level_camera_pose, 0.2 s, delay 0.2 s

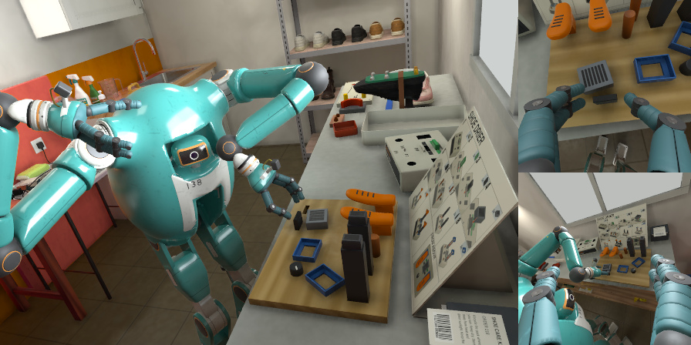R -312 199 731, 91 37 16, 3 34 -94, 126, tips 0 -75 146, 12 74 147, -12 74 147. L -22 553 888, 59 78 -22, -49 13 -86, 56, tips 0 37 145, 12 -36 147, -12 -36 146. Base. Camera 644, -9 44 89, 98 20 0
R422550433591537516503534406126t500500500i500500500m500500500 L495638472559578478451513414056t500500500i500500500m500500500 B500500500

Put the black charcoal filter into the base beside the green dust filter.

L494639472558578478451513414056i500500499m500499500
